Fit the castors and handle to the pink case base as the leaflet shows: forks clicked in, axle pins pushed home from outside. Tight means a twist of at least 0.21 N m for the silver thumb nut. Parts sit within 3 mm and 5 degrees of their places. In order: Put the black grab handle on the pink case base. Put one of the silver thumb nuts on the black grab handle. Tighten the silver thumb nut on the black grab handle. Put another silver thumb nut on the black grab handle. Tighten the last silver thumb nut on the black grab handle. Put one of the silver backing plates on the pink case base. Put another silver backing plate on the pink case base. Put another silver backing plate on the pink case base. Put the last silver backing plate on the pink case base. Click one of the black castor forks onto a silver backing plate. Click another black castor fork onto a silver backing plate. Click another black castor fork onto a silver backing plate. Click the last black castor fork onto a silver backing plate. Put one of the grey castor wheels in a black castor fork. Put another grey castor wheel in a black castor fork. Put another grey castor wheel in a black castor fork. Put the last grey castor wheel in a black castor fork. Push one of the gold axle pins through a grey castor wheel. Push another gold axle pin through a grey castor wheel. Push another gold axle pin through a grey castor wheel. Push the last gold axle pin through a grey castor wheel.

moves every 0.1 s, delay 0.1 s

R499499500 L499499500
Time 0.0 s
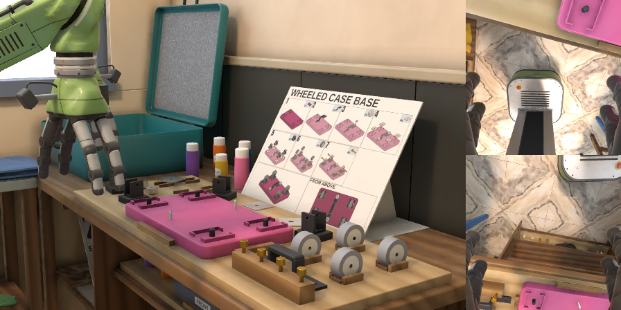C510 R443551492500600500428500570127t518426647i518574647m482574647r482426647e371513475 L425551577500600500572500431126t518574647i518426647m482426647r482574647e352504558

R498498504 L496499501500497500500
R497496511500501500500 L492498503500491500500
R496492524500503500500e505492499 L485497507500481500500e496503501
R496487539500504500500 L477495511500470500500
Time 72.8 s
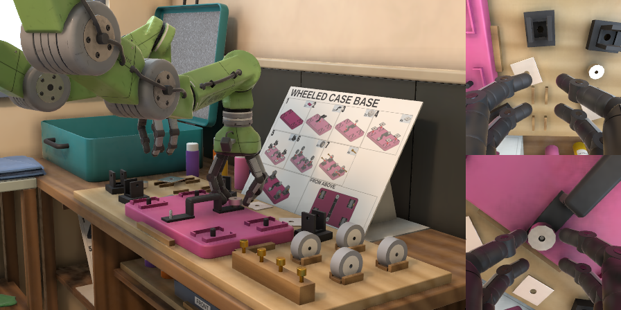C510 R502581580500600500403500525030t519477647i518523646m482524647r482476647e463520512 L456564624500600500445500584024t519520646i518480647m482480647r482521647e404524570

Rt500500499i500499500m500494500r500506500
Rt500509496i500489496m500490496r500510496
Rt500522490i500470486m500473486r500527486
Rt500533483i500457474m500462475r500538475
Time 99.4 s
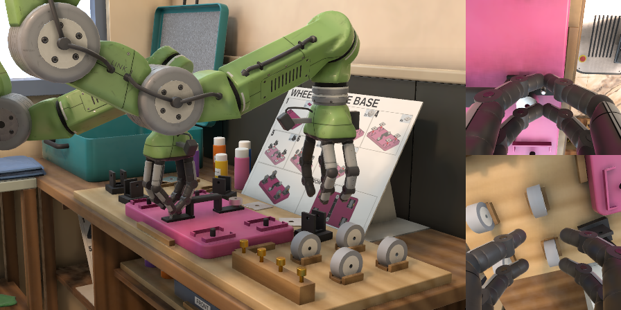C510 R540564522500600500468500595035t518475647i518525647m482525647r482475646e474521486 L470579555500600500414500448000t519505646i518495647m482494646r482505646e396538549

L499499499500557500500
L499500499500560500500t500497498i500506497m500504498
L499500500500560500500i500506498r500495498
L499499500500560500500
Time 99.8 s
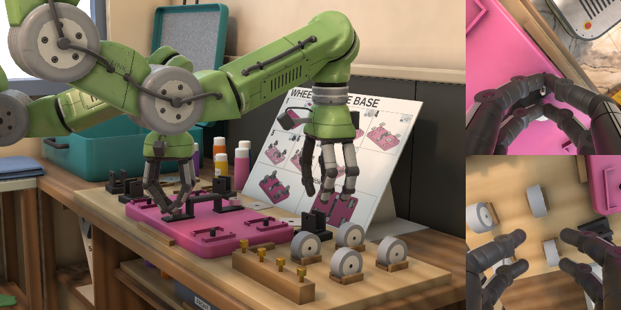C510 R540564522500600500468500595035t518475647i518525647m482525647r482475646e474521486 L470579555500600500403500525000t519507646i518494647m482494646r482506647e395536549

L499500500500560500500i500505498
L499500500500560500500
L499500500500560500500t500497498m500504498
L499499500500560500500
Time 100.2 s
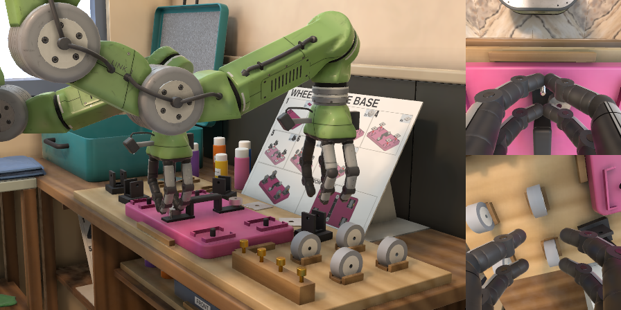C510 R540564522500600500468500595035t518475647i518525647m482525647r482475646e474521486 L470579555500600500447500585000t519507646i518494647m482494646r482506647e395534549

L499499500500560500500r500496498
L499499500500560500500t500497499
L499500500500560500500
L499500500500560500500i500504498
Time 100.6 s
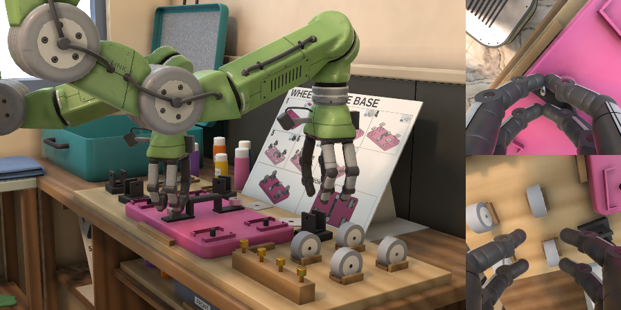C510 R540564522500600500468500595035t518475647i518525647m482525647r482475646e474521486 L470579555500600500540500592000t519507646i518495647m482493646r482506646e394531549

L499500500500560500500
L499499499500560500500
L499499500500560500500
L499500500500560500500
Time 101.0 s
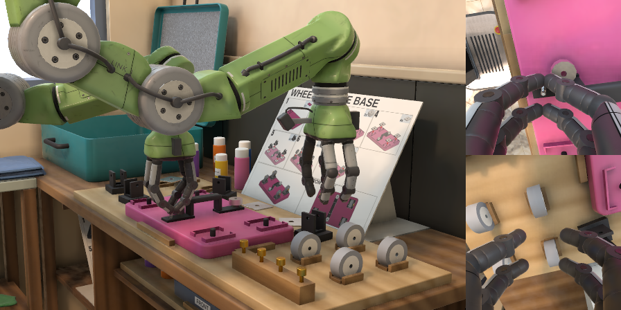C510 R540564522500600500468500595035t518475647i518525647m482525647r482475646e474521486 L470579555500600500592500540000t519507646i518494647m482493646r482506646e394528549

L499500500500560499500
L499500500500560499500
L499500500500560500500
L499499500500560500500t500487493i500522488m500520489r500480489
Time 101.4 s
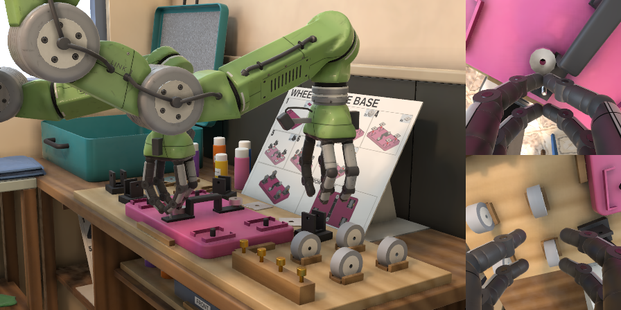C510 R540564522500600500468500595035t518475647i518525647m482525647r482475646e474521486 L470579555500600500585500448000t519506646i518494647m482493646r482506646e393526549

L499499500500560500500t500475484i500536474m500534476r500466475
L499499500500560500500t500470478i500542465m500541467r500459466
L499500499500560500500t500470479i500541466m500540468r500460467
L499500499500556500500t500471480r500460468
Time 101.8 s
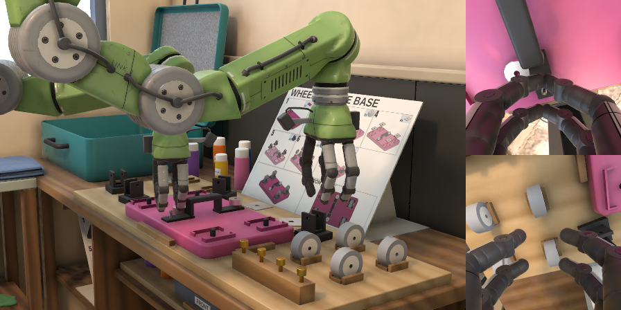C510 R540564522500600500468500595035t518475647i518525647m482525647r482475646e474521486 L470579555500600500526500404000t519505645i518495646m482495645r482504645e393522549

L499499500500536500500i500542466m500540469
L499499500500515500500t499474483i500539470m500537472r500463472
L499500500t499480488i500531479m500529481r500470480
Lt500487492i500523486m500521488r500479487
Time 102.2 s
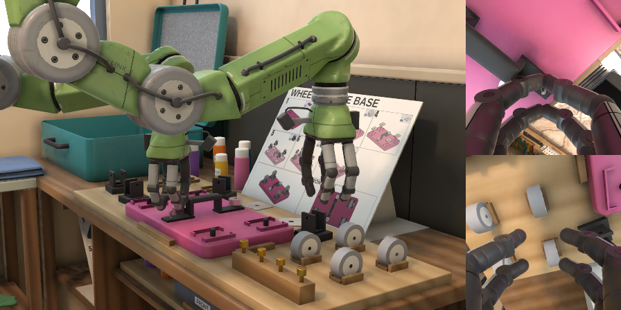C510 R540564522500600500468500595035t518475647i518525647m482525647r482475646e474521486 L470579555500600500473500404000t519504645i518495646m482495645r482504645e393520549

L499498500t500490494i500517490m500515491r500484491
L499495500t500496496i500510494m500509494r500491494
L499493500500496499500t500505499i500497499m500497499r500503499
L499495500500476499500t500511501i500488502m500489502r500512501
L499498500500454500500t500510502i500487502m500488502r500512502
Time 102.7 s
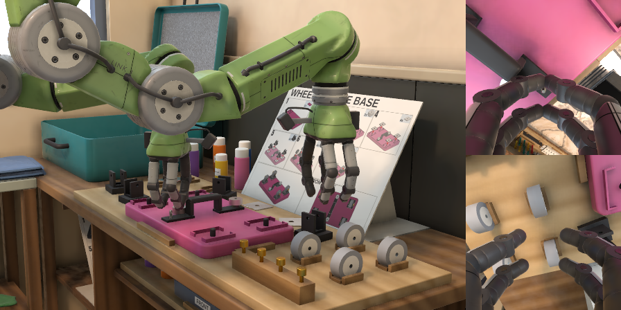C510 R540564522500600500468500595035t518475647i518525647m482525647r482475646e474521486 L470577555500600500475500403000t518508644i518495645m482494644r482506645e393520549

L499499500500442500500t500506502i500491502m500492502r500508502
L499499500500440500500t500501501m500497501
L499500500500440500500t500499500i500501500m500501500r500499500
L499500500500440500500t500498500
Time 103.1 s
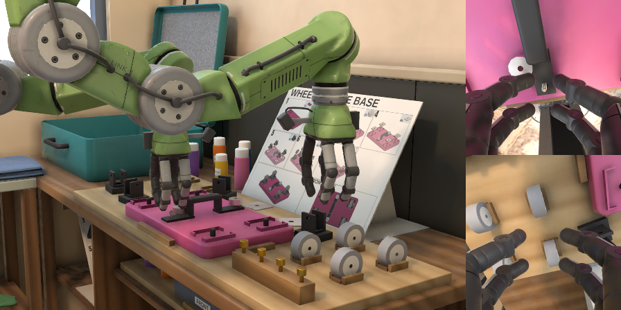C510 R540564522500600500468500595035t518475647i518525647m482525647r482475646e474521486 L470577555500600500537500407017t519517646i518484647m482484646r482516646e393523549

L499499500500440500500m500502500r500498500
L499499499500440500500i500501500
L499500499500440500500t500499500i500501500
L499500499500440500500i500501500m500501500r500499500
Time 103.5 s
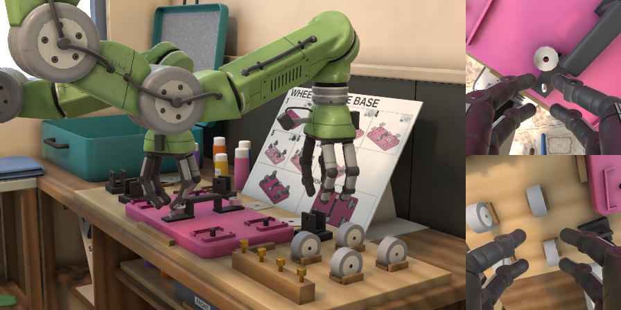C510 R540564522500600500468500595035t518475647i518525647m482525647r482475646e474521486 L470577555500600500597500477014t519515646i518485647m482485646r482515646e394526549

L499500500500440500500i500501500r500499500
L499499500500440500500t500499500m500501500
L499499500500440500500i500501499m500501500r500499500
L499499500500440500500i500501499
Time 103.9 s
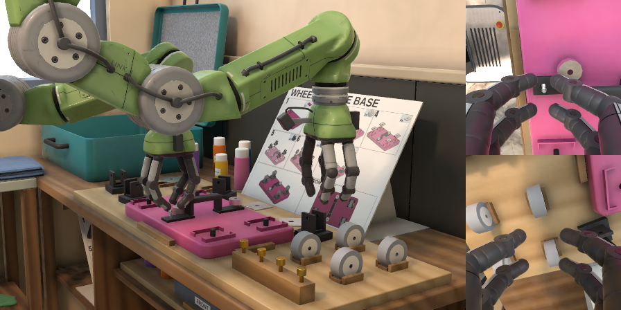C510 R540564522500600500468500595035t518475647i518525647m482525647r482475646e474521486 L470577555500600500581500559012t519514646i518486647m482486646r482514646e394530549

L499500500500440500500i500501500
L499500500500440500500
L500500500500440500500
L499500500500440500500
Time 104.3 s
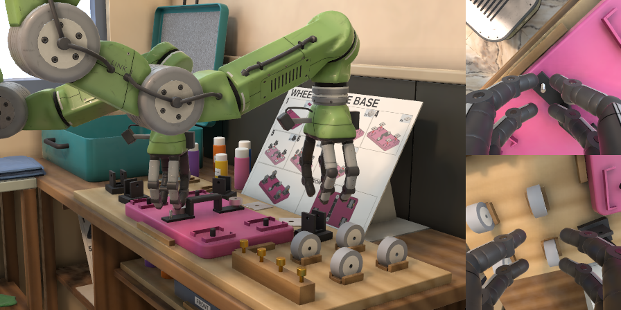C510 R540564522500600500468500595035t518475647i518525647m482525647r482475646e474521486 L470577555500600500508500600011t519514646i518487646m482487646r482513646e395533549

L499499500500440500500
L499499499500440500500
L499500499500440500500
L499500500500440500500
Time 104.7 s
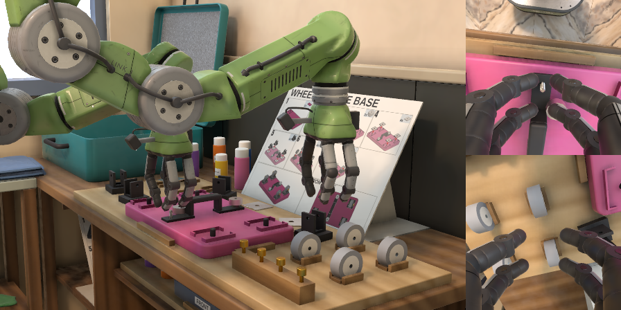C510 R540564522500600500468500595035t518475647i518525647m482525647r482475646e474521486 L470577555500600500430500571011t519514646i518487647m482487646r482513646e396536549

L499499501500440500500
L499500500500440500500
L499503499500441500500
L499506500500444499500
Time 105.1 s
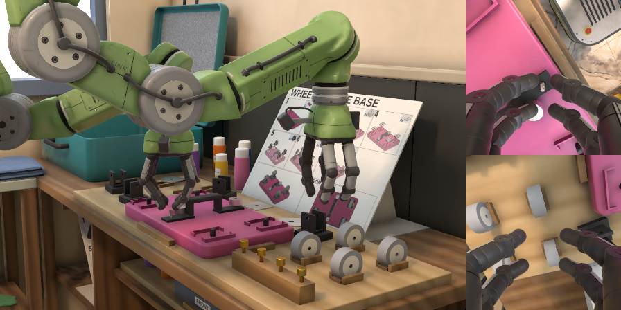C510 R540564522500600500468500595035t518475647i518525647m482525647r482475646e474521486 L470577555500600500400500493011t519514646i518487647m482487646r482513646e396538549

L499505500500464499500
L499502500500485500500
hold
hold
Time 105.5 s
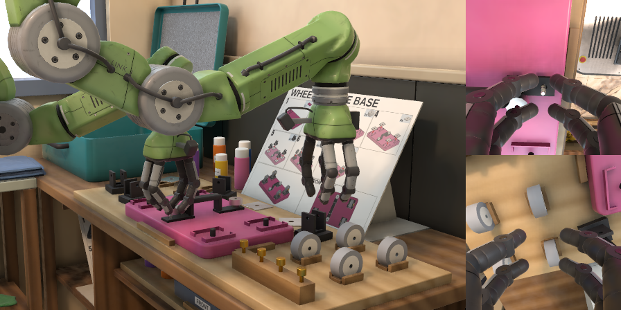C510 R540564522500600500468500595035t518475647i518525647m482525647r482475646e474521486 L470579555500600500418500443011t519513646i518487647m482487646r482513646e396540549

Lt500498500i500503500m500502500r500498500
Lt500496500i500505500m500504500r500496500
Li500505500m500504500r500495500
Lt500496500i500505500m500504500r500495500
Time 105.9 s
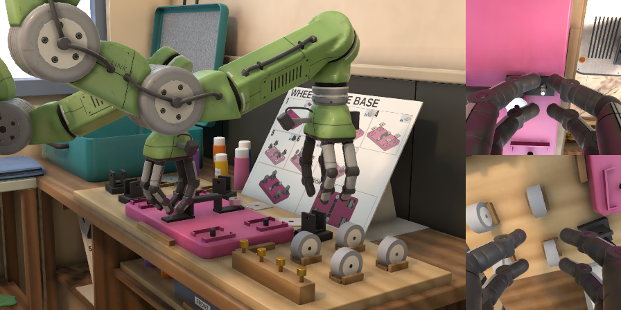C510 R540564522500600500468500595035t518475647i518525647m482525647r482475646e474521486 L470579555500600500418500443007t519512646i518489647m482488646r482512646e396540549

Lt500496501i500505500m500504500r500495500
Lt500496501m500504500r500495500
Lt500498500i500501499m500502500r500499500
Lt500491495i500514493m500513494r500487494
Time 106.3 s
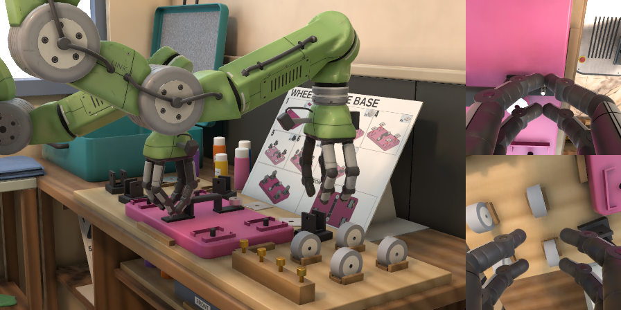C510 R540564522500600500468500595035t518475647i518525647m482525647r482475646e474521486 L470579555500600500418500443000t519507647i518493647m482493647r482507647e396540549

L499499500500504500500t500495498i500508497m500507497r500493497
L499499500500524500500m500506498
L499500500500546500500
L499500500500558500500t500496498
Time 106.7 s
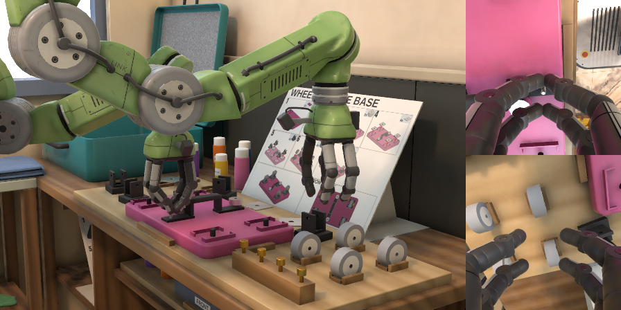C510 R540564522500600500468500595035t518475647i518525647m482525647r482475646e474521486 L470579555500600500411500455000t519506647i518494647m482494646r482506647e397540549

L499499500499560500500t500497498m500505498r500494498
L499500500500560500500i500506497r500494498
L499500500500560500500
L499500500500560500500r500495497
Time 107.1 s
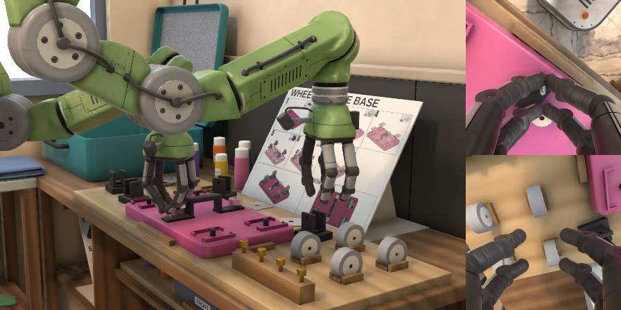C510 R540564522500600500468500595035t518475647i518525647m482525647r482475646e474521486 L470579555500600500411500546000t519507647i518495647m482494647r482506647e396538549

L499500500500560500500
L499499500500560500500
L499499499500560500500t500497498i500505498r500495498
L499499500500560500500m500504498
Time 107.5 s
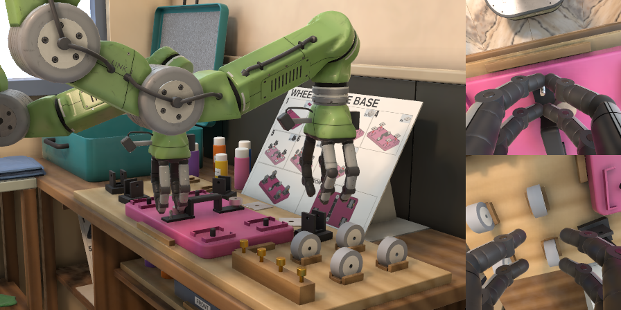C510 R540564522500600500468500595035t518475647i518525647m482525647r482475646e474521486 L470579555500600500466500594000t519507647i518495647m482494647r482506646e395536549

L499500500500560500500
L499500500500560500500r500495498
L499500500500560500500
L499500500500560500500r500496498
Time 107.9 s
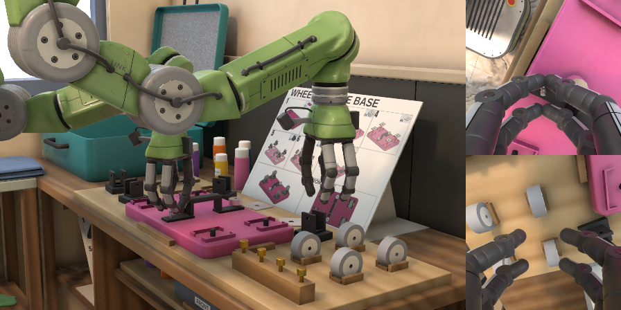C510 R540564522500600500468500595035t518475647i518525647m482525647r482475646e474521486 L470579555500600500549500587000t519507646i518495647m482493647r482506646e395534549

L499499500500560499500
L499499500500560499500t500497499i500504498
L499499499500560500500m500504498
L499500499500560500500
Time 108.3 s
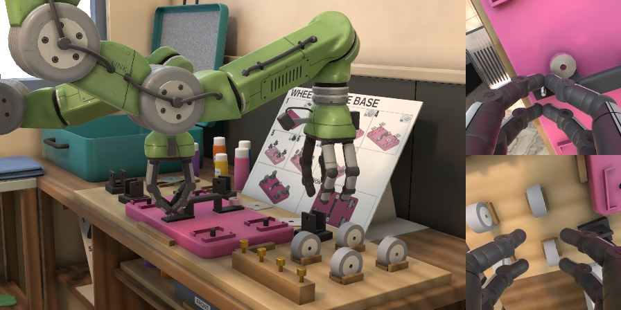C510 R540564522500600500468500595035t518475647i518525647m482525647r482475646e474521486 L470579555500600500600500509000t519507646i518495647m482493646r482506646e394531549

L499500500500560500500r500496498
L499500500500560500500
L499499500500560500500
L499499500500560499500
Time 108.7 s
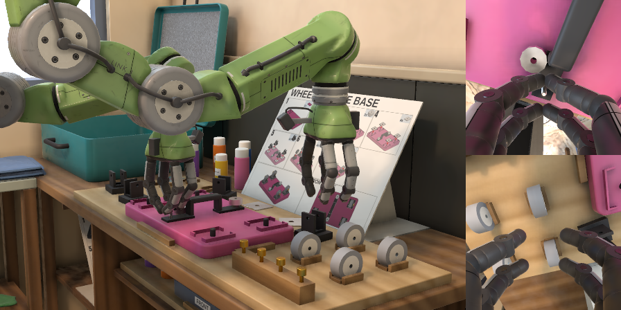C510 R540564522500600500468500595035t518475647i518525647m482525647r482475646e474521486 L470579555499600500572500430000t519507646i518495647m482493646r482506646e394528549

L499499500500560499500t500498498
L499500500500560500500
L499499500500556500500m500503498
Re501501500 L499499500500536500500e500488500
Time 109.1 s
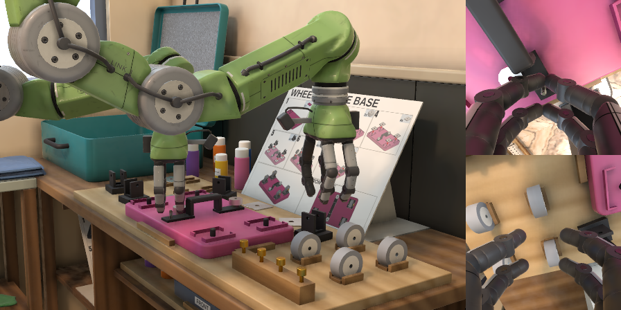C510 R540564522500600500468500595035t518475647i518525647m482525647r482475646e474521486 L470579555500600500495500400000t519508646i518495646m482493646r482506646e393525549

L499499500500514500500t500497499
hold
hold
L499496500i500503498r500497498
L499493500500496500500t500500499i500500499m500501499r500500499
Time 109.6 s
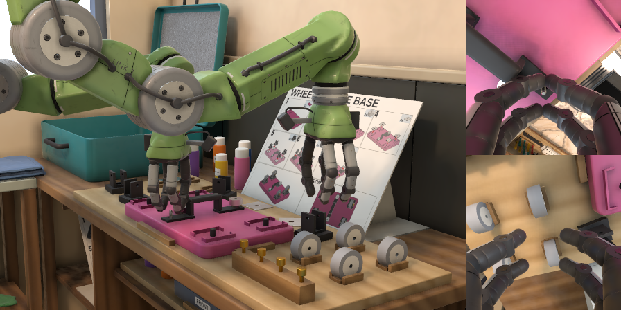C510 R540564522500600500468500595035t518475647i518525647m482525647r482475646e474521486 L470579555500600500473500404000t519508646i518495646m482493646r482506646e393522549

L499494500500477500500t500505500i500494500m500495500r500506500
L499498500500455500500t500507501i500490501m500492501r500509501
L499499500500442500500
L499499499500440499500i500495501m500496501r500504501
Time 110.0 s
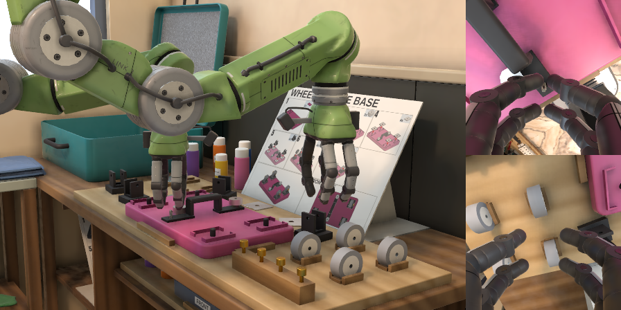C510 R540564522500600500468500595035t518475647i518525647m482525647r482475646e474521486 L470577555500600500505500400006t519512646i518490646m482489646r482511646e393523549

L499500500500440500500
L499500500500440500500t500499500
L499499500500440500500i500501500m500501500r500499500
L499499499500440500500
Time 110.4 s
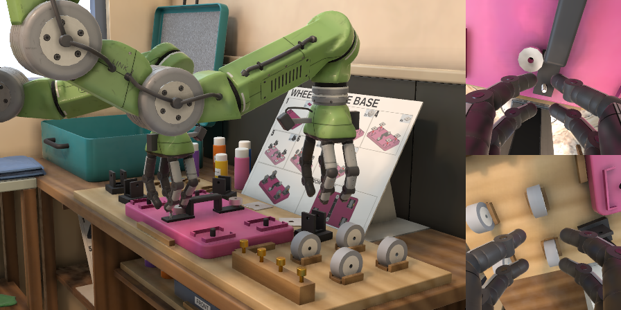C510 R540564522500600500468500595035t518475647i518525647m482525647r482475646e474521486 L470577555500600500579500438013t519515647i518485647m482486647r482515647e393526549

L499500499500440500500
L499500500500440500500t500499500m500501500r500499500
L499500500500440500500
L499499500500440500500
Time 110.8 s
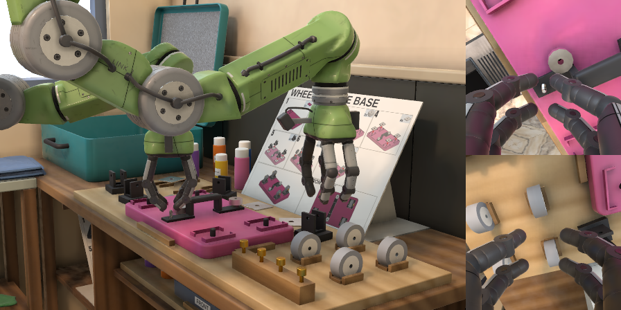C510 R540564522500600500468500595035t518475647i518525647m482525647r482475646e474521486 L470577555500600500598500519011t519513646i518486647m482486647r482514647e394529549

L499499500500440500500
L499499500500440500500
L500500500500440500500
L499500499500440500500
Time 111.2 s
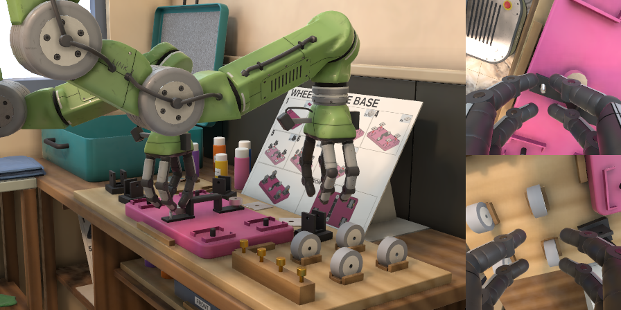C510 R540564522500600500468500595035t518475647i518525647m482525647r482475646e474521486 L470577555500600500549500587011t519513646i518486647m482487647r482513647e394532549

L499500500500440500500
L499499500500440500500
L499499500500440500500
L499499500500440500500
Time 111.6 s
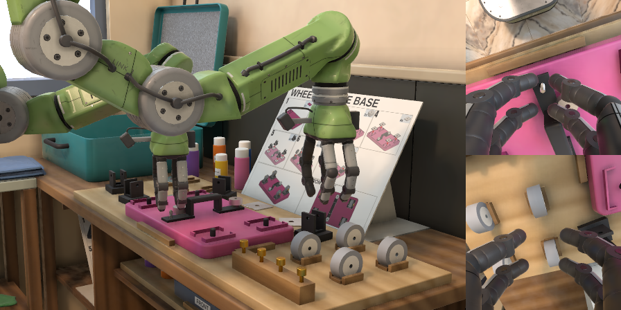C510 R540564522500600500468500595035t518475647i518525647m482525647r482475646e474521486 L470577555500600500466500594011t519513646i518486647m482487647r482513647e395535549

L499500500499440500500
L499500500499440500500
L499500500500440500500
L499500500500440500500
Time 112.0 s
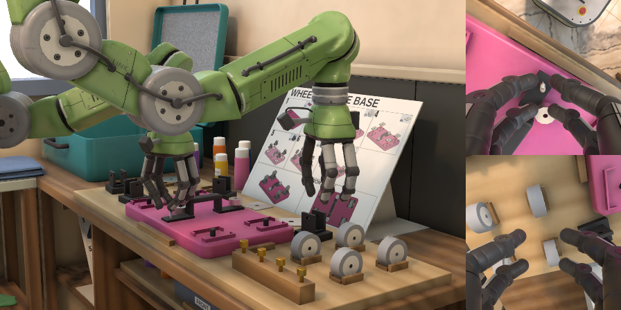C510 R540564522500600500468500595035t518475647i518525647m482525647r482475646e474521486 L470577555500600500407500536011t519513646i518486647m482487647r482513647e396537549

L499503499500440500500
L499506500500444500500
L499505500500464500500
L499502501500486500500
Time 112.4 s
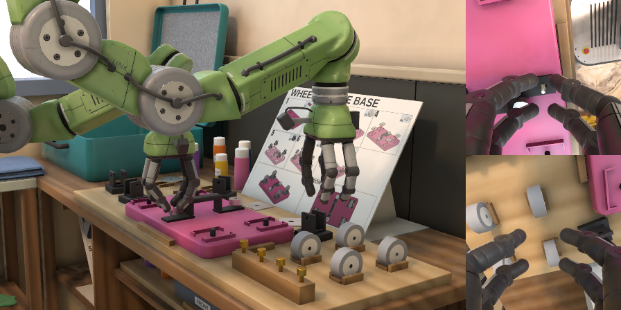C510 R540564522500600500468500595035t518475647i518525647m482525647r482475646e474521486 L470578555500600500411500454011t519513646i518486647m482488646r482513647e396540549

L499500500
hold
Lt500498500i500503500m500503500r500497500
Lt500496500i500506500m500505500r500495500
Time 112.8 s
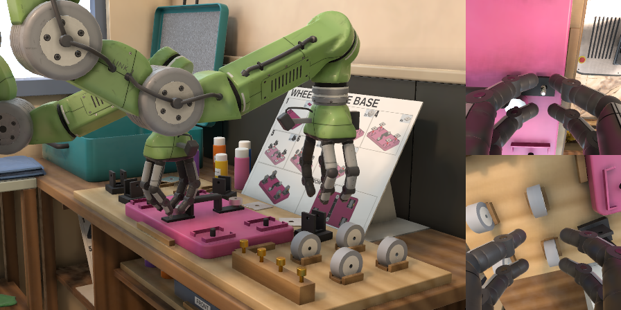C510 R540564522500600500468500595035t518475647i518525647m482525647r482475646e474521486 L470579555500600500417500444010t519513646i518487647m482487647r482513647e397540549

Lt500495500r500495500
Lt500495500i500506500m500505500r500495500
Lt500495500i500505500m500505500r500495500
Lt500497499i500506498m500505498r500494498
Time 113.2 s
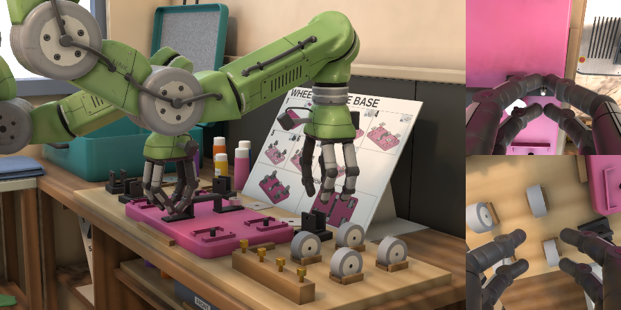C510 R540564522500600500468500595035t518475647i518525647m482525647r482475646e474521486 L470579555500600500417500444000t519507647i518493647m482493647r482508647e397540549

L499499500500504500500t500486493i500521488m500520489r500479489
L499499500500523500500t500491496i500515493m500513494r500486494
L499500500500545500500t500496499i500506498m500505498r500494498
L499500500500557499500t500497499r500495498
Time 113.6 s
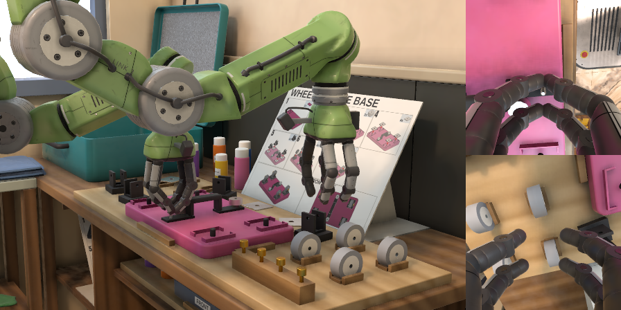C510 R540564522500600500468500595035t518475647i518525647m482525647r482475646e474521486 L470579555500600500407500463000t519506646i518495647m482494646r482506647e397540549

L499499500500560500500t500497498m500505498
L499499500500561500500t500497498i500506497r500495497
L500500500500560500500m500504498
L499500500500560500500
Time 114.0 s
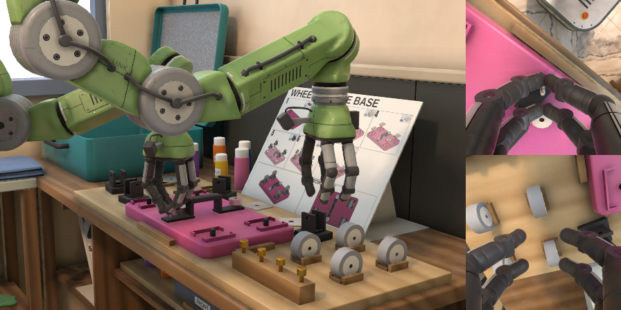C510 R540564522500600500468500595035t518475647i518525647m482525647r482475646e474521486 L470579555500600500411500546000t519507646i518494647m482494646r482506647e396538549

L499500500500560500500
L499499500500560500500t500497499i500505498
L499499500500560500500m500504498
L499499499500560500500
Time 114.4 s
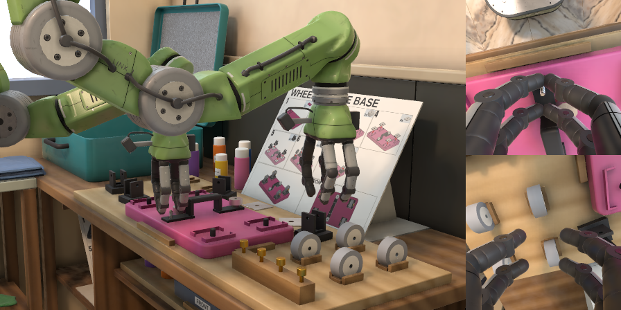C510 R540564522500600500468500595035t518475647i518525647m482525647r482475646e474521486 L470579555500600500476500597000t519507647i518494647m482494646r482506646e395537549

L498500499500560500500t500497498
L499500500500560500500r500496498
L500500500500560500500
L500500500500560500500i500504498m500504498
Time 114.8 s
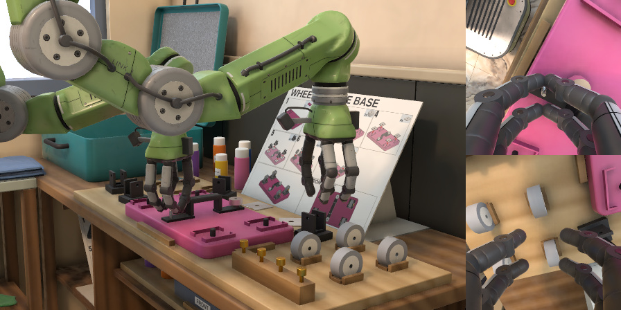C510 R540564522500600500468500595035t518475647i518525647m482525647r482475646e474521486 L470579555500600500558500581000t519507646i518494647m482494646r482506646e395534549

L499499500500560500500t500498499
L498499500500561500500
L498499500500561499500
L499500500500560499500
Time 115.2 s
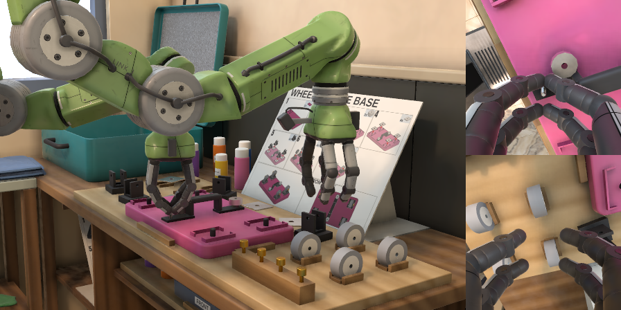C510 R540564522500600500468500595035t518475647i518525647m482525647r482475646e474521486 L470579555499600500600500509000t519507646i518494647m482494646r482506646e394532549

L499500500500559500500
L499500500500560500500r500496498
L499499500500561500500
L499499500500560500500
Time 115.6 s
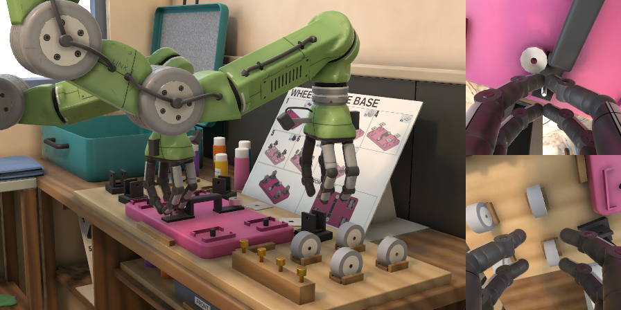C510 R540564522500600500468500595035t518475647i518525647m482525647r482475646e474521486 L470579555500600500579500439000t519507646i518495647m482494646r482506646e394529549

L499499500500560500500m500503498
L499500500500560500500
L499500500500556500500
L499499499500536500500
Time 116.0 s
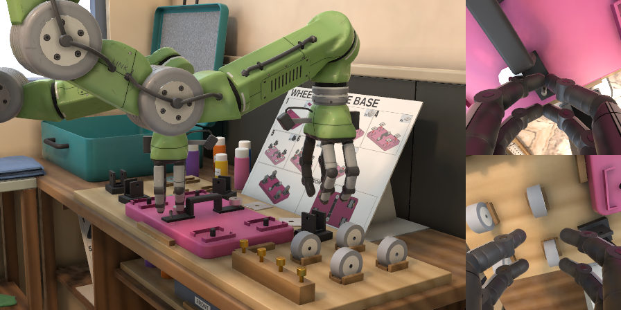C510 R540564522500600500468500595035t518475647i518525647m482525647r482475646e474521486 L470579555500600500495500400000t519507646i518495647m482493645r482506646e393526549

hold
L500499500499502500500
hold
L499500500500500500500r500497499
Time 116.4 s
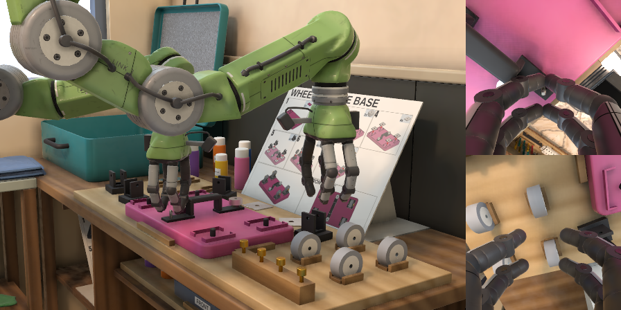C510 R540564522500600500468500595035t518475647i518525647m482525647r482475646e474521486 L470579555500600500473500404000t519508646i518495646m482493645r482506646e393525549

L499499500m500503499
L499496500t500500499i500499499m500500499r500500499
L499493500500496500500t500505500i500494500m500495501r500505500
L499495500500476499500t500508500i500490500m500491501r500509500
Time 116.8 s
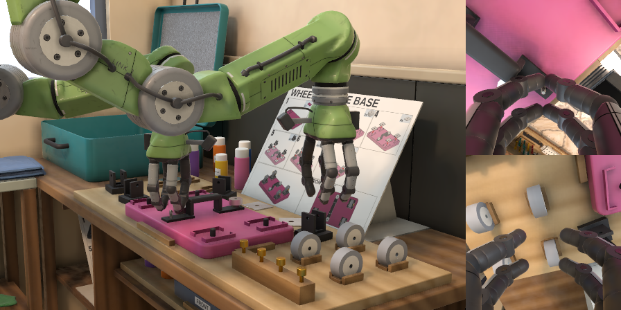C510 R540564522500600500468500595035t518475647i518525647m482525647r482475646e474521486 L470578555500600500473500404000t519508646i518494646m482493645r482507646e393524549

L499498500500454499500m500493501r500508501
L499499500500443500500t500503501i500495501r500505501
L499499500500440500500m500499500r500501500e503504501
L499500500500440500500t500499500i500501500
